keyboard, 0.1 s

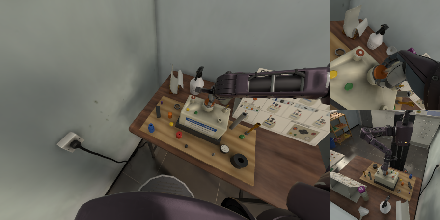R 212 405 350, 1 100 0, 38 0 93, 36, tips 14 14 104, 20 62 105, 6 62 105, -9 36 47, -18 35 42. Base. Camera 606, 0 80 60, 100 0 0

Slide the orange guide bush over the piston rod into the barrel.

> x15 thumb 0 -4 1 index 0 2 0
